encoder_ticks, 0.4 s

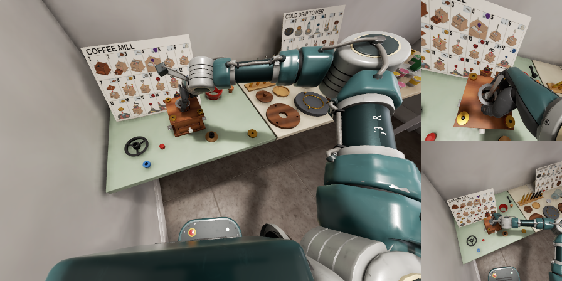R joints 101 28 -104 106 58 -56 99, 568 76 129, 0 36 -93, 100 0 0, 36, tips 16 11 125, 15 80 125, 6 45 63, -10 43 56, -22 42 51. Torso joints 575. Base. Camera 124 -7 522, 54 -4 -84, -7 -100 0
3196,2363,859,3249,2711,1413,3172,36,16,11,125,15,80,125,6,45,63,-10,43,56,-22,42,51,575,0,0,2048

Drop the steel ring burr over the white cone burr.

3194,2367,859,3251,2710,1414,3170,21,18,33,122,17,60,122,6,45,63,-11,42,56,-22,42,51,575,0,0,2048
